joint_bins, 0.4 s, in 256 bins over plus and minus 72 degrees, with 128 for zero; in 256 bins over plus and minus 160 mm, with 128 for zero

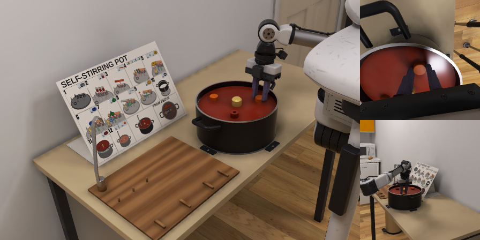R joints 82 97 -73 120 111 -97 -57, 609 -117 130, -2 14 -99, -99 -15 0, 28. Torso joints 540. Base. Camera -193 831 835, 67 -50 -54, -63 -78 -6

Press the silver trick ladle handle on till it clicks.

128 128 129 128 129 128 128 101 128 128 128 128
